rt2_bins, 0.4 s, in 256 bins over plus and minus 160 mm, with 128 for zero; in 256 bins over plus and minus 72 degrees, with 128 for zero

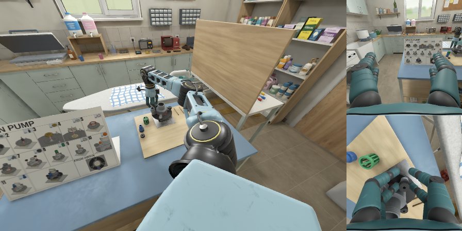R 477 -595 946, 0 0 -100, 27 -96 0, 17, tips 18 -17 131, 19 16 131, -19 17 131, -19 -17 131. L 369 362 1201, 78 -63 -7, -63 -77 -6, 112, tips 19 66 131, 19 -66 131, -19 -66 131, -19 66 131. Base. Head -65 42. Camera 87 -76 1422, 31 -67 -67, -91 -42 0

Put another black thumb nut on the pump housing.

0 127 120 127 128 128 74 217 128 128 128 128 128 128 128 128 128 128 128 128 128 128 128 128 128 128 0 128 128 128 128 128 128 128 128 128 128 128 128 128 128 128 128 128
